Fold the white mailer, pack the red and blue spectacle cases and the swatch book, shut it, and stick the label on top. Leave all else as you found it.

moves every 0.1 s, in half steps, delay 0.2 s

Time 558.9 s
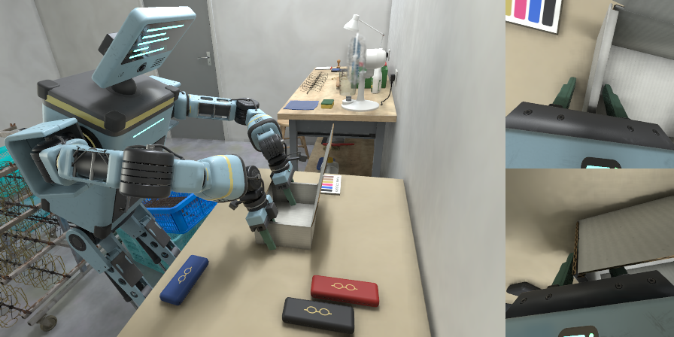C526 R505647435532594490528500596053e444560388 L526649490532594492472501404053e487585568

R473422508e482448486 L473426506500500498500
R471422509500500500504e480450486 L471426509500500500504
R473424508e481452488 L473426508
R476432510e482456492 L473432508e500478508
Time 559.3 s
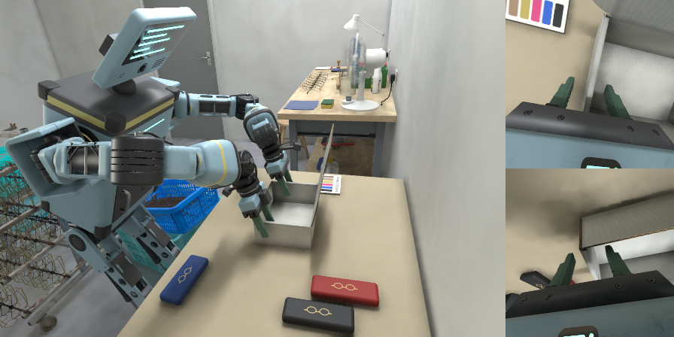C526 R500632437533594490528500596060e440550385 L521635491533594492472501404060e487580571

R485458505 L483458506e501474506
R494488501
hold
R502500500 L502502498
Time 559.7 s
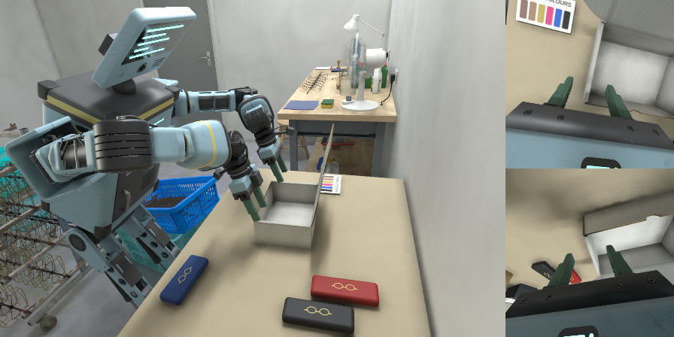C526 R496622438533594490528501596060e438544384 L517625493533594492472501404060e487574573

hold
L500500500
R498500500
R496500499
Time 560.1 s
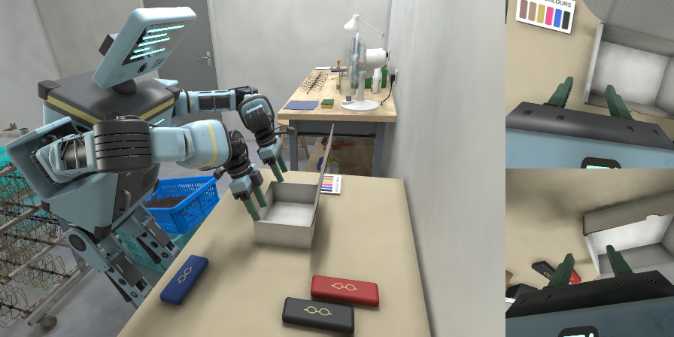C526 R496622438533594490528501596060e438544384 L517625492533594492472501404060e488574573

hold
hold
hold
R483502489504514501500 L507498515505516503500
R467502479507530503505 L513494530507532505500
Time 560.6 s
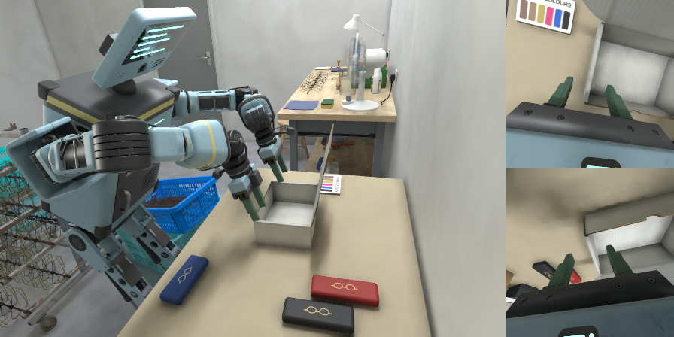C526 R496622438533594490528501596060e438543383 L517625492533594492472501404060e487574573

R459502474507536505500 L514492536507538505500
R457502475507536505500 L514492536508538506500
R459502472507538505500e478494476 L516492535510536506500
R461502474507536505505e479494478 L516492535509536504500
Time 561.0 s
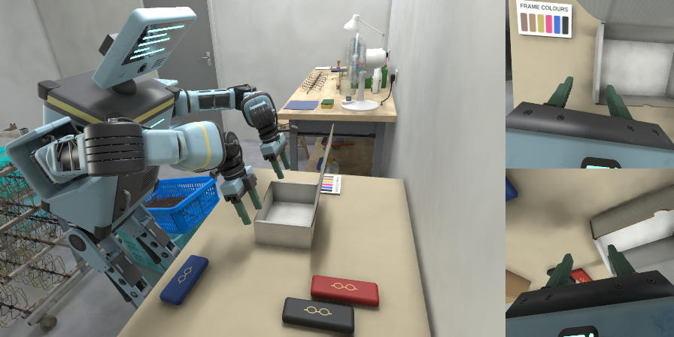C526 R489622434528595488547497588065e434544378 L520624498528595489451504413060e485573580

R459502474507536505500e476496475 L516494535509538504500
R459504472507536505500e476500475 L518494535510538506500
R461502474507536503500 L519492531508538506500
R459504474507536505505 L521494528508538506500
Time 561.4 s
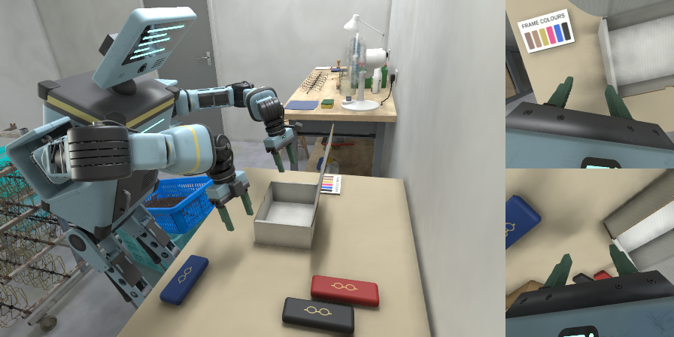C526 R480623428522597487570494571070e429543373 L524623506521597489429507430060e484571584

R459504474507536505500 L523498528510538506500
R461502474507536505500 L525494527509538504512
R459502474509536504500 L526496525509538504500
R459502474509536504505 L528496522509536504513
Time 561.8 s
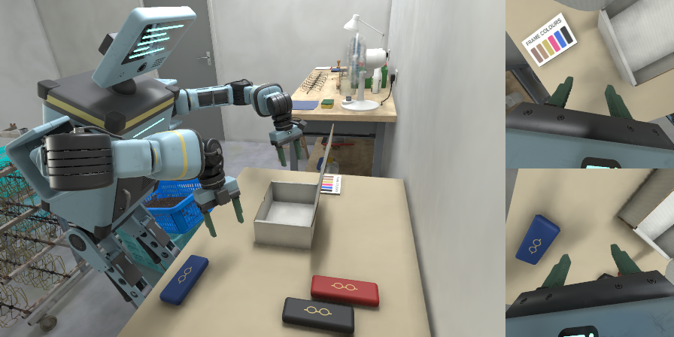C526 R472623422516598487586493550075e423544367 L528621513514598490412508453061e483570586

R459504474507536505500e463498473 L529496520510536506500
R459504474507536505500 L531496520508538506510
R459502474507536505500 L535498519507538505500
R459502474507536505505 L536498516507538505509
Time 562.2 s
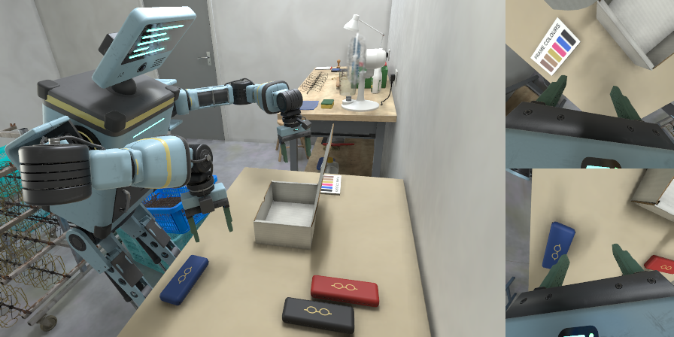C526 R463624416509599490597493524080e414545361 L535620517508599493402506480088e485569583

R461502474507536503500 L534498515509538504500
R461502474507536503500 L536498514509538504510e509488469
R459502474507534505500 L536498516509536504500e512486464
R459502472507536505505 L534498515507534505500
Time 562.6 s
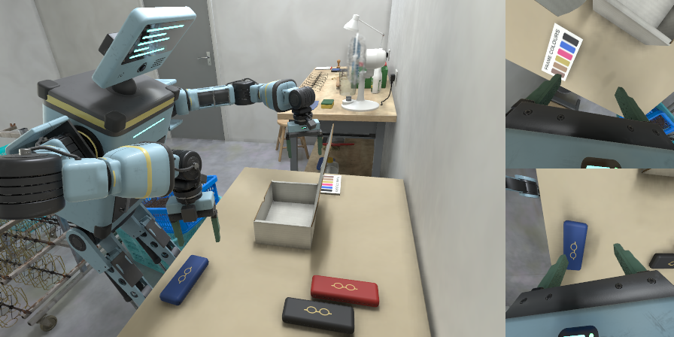C526 R454624411505600493600495496085e405547355 L542620521503600497400503509107e487568576

R459504472507536505500 L520500508505522503500
R464502475507534505500
R477502487505520503500
R491500496
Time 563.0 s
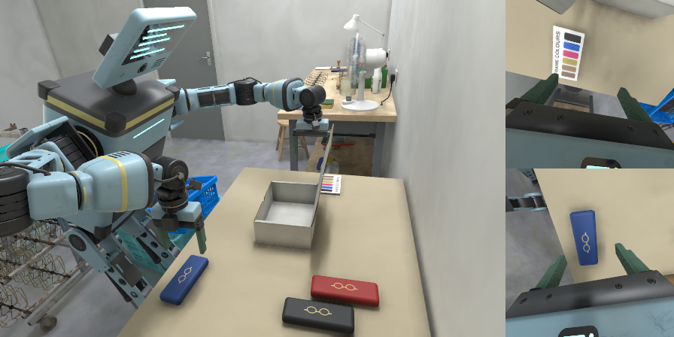C526 R445625405500600499595499470090e393552350 L548620524499600501404499529110e488566571

hold
hold
R502540502500500500491 L500500500
R503578505500500500486
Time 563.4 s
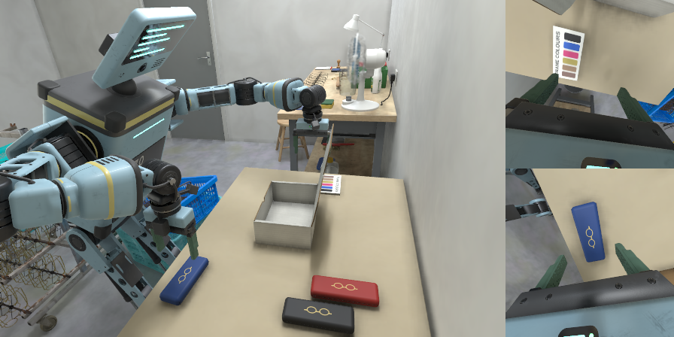C526 R443625404500600500593500464090e391552350 L548620524500600501404499528110e488566571

R503594503
R502586502
R500564500
R498540502e506528499
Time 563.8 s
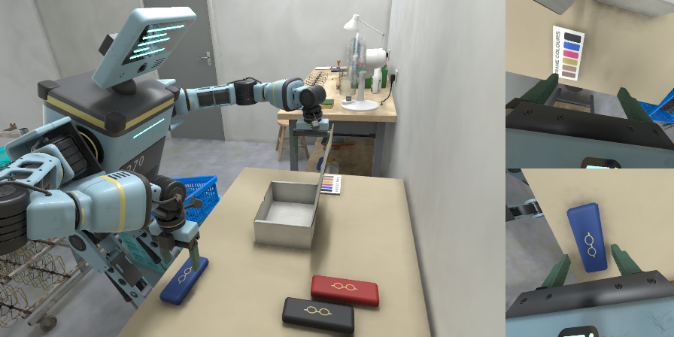C526 R444640404499600500593501464076e397559351 L548620524500600501404499528110e488566571

R500518500e502520502
Re498508498
hold
R498500500500500500478
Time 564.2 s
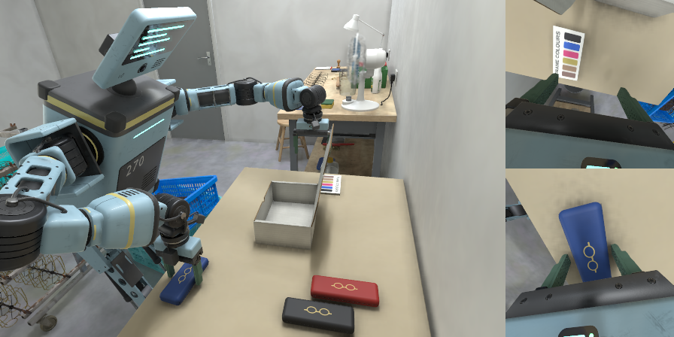C526 R444648404499600500593501464076e398563351 L548620524500600501404500528110e488566572

hold
hold
hold
hold
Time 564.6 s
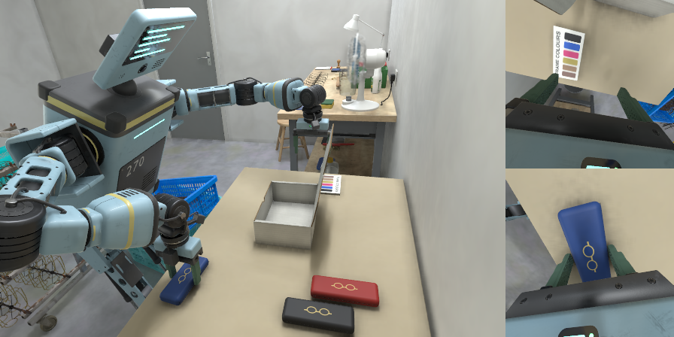C526 R444648404500600500593500464060e398563350 L548620524500600501404499528110e488567572

R500502502500500500493
R500500500500500500504
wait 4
R502456502
R502410502
R503388503
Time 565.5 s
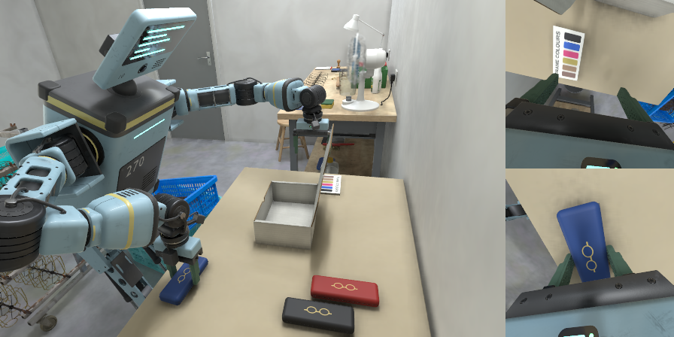C526 R444647404499600500593501464060e397562350 L548620524500600501404499528110e488567572

R508394508500498500500e491454504 Le498500500
R532414526500496502500
R559438544500496502500
R574468557498496500500
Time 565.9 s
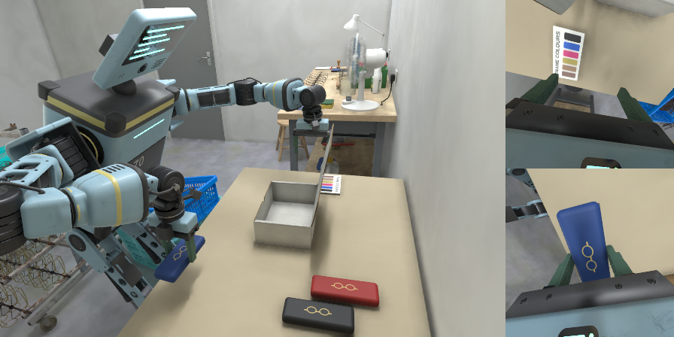C526 R446624406500600500594500465060e396552351 L548620524500600501404500528110e488567571

R582488566500496498500
R585500569e598482560
R585500567500496500500
R585500567
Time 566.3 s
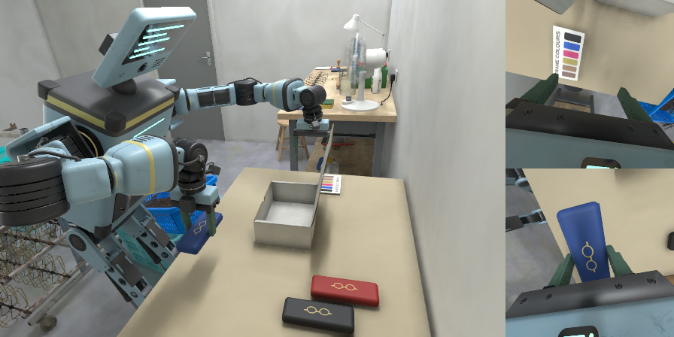C526 R462618419499600500595501468060e417547362 L548620524500600501404499528110e488567571

R585500569500496498500
R585500567e569502571
R585500567502496498500e565504578
R585500567e559510579
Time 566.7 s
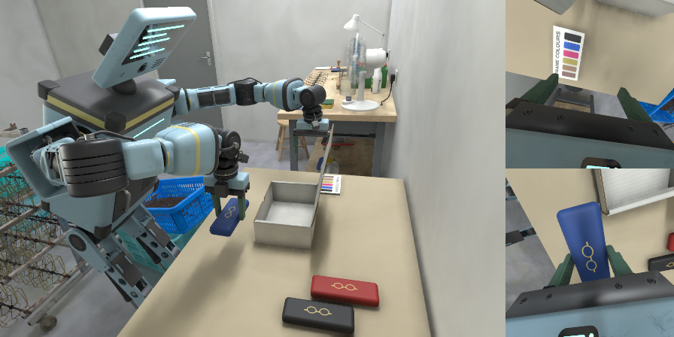C526 R480618434499600499596501471060e435547378 L548620524500600501404499528110e488567571

R585500567500496498500e556518584
R587498567500496498500e551518591
R584504565e547520598
R582512566500498498500e542528605
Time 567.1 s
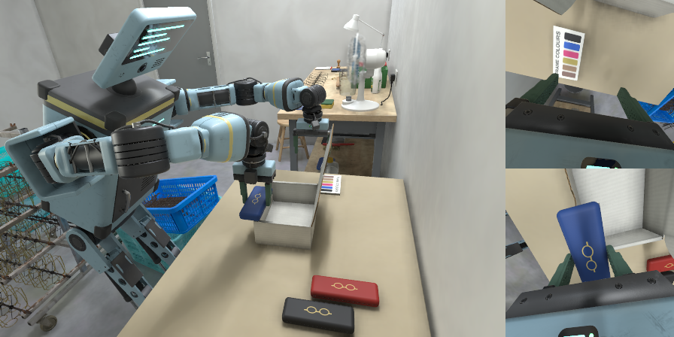C526 R499618449499600500596501473060e447551397 L548620524500600501404499528110e488567571

R575528559500496498500e533538603
R549560536
R522592514
R506608499
